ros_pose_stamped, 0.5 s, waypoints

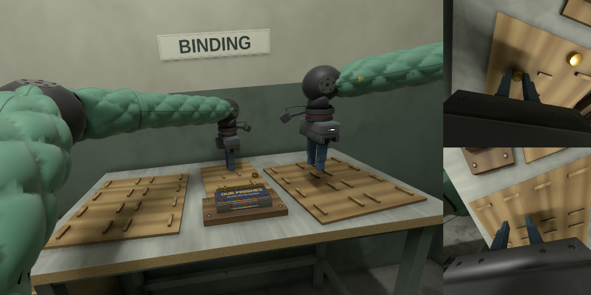R 608 -275 97, 0 0 -100, 97 -26 0, 34. L 872 -130 24, 0 0 -100, -100 9 0, 23. Camera 201 147 331, 89 -33 -30, -37 -93 -7
right_pose: {position: {x: 0.6079, y: -0.2746, z: 0.0967}, orientation: {x: 0.794, y: 0.609, z: 0.002, w: 0.000}}
right_gripper: {position: 0.0341}
left_pose: {position: {x: 0.8719, y: -0.1297, z: 0.0240}, orientation: {x: 0.675, y: -0.738, z: -0.001, w: 0.000}}
left_gripper: {position: 0.0231}

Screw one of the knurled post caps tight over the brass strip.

right_pose: {position: {x: 0.6080, y: -0.2747, z: 0.0966}, orientation: {x: 0.793, y: 0.610, z: 0.001, w: 0.003}}
left_pose: {position: {x: 0.8424, y: -0.1155, z: 0.0564}, orientation: {x: 0.675, y: -0.738, z: 0.000, w: 0.000}}
left_gripper: {position: 0.0164}
